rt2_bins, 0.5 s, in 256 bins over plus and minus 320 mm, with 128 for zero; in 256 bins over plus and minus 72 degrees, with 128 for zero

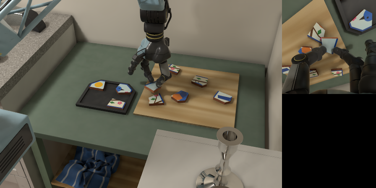R 694 -251 847, -1 -1 -100, 49 87 -1, 18, tips 0 -19 176, 30 106 171, 0 22 178, -30 99 174. Camera -246 -537 1587, 73 27 -63, 32 -95 -3

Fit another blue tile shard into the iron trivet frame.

0 122 176 126 127 127 66 250 128 128 128 128 126 129 128 128 128 128 128 128
